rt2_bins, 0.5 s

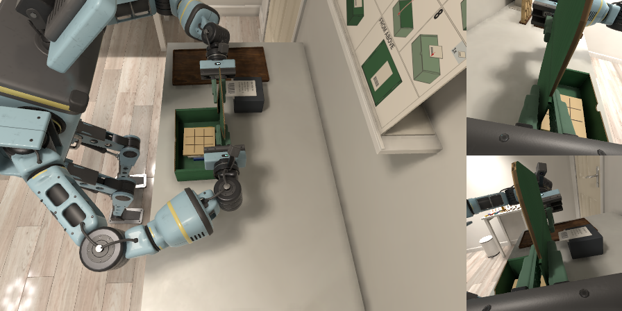R 569 -179 199, -4 100 -7, 100 4 -1, 11. L 565 -47 178, 3 -91 -42, -100 -3 -1, 15. Base. Camera 554 -651 898, 5 48 -87, 100 -5 3

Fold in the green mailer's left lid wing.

0 128 128 128 128 128 128 255 120 174 135 128 129 129 125 128 128 128
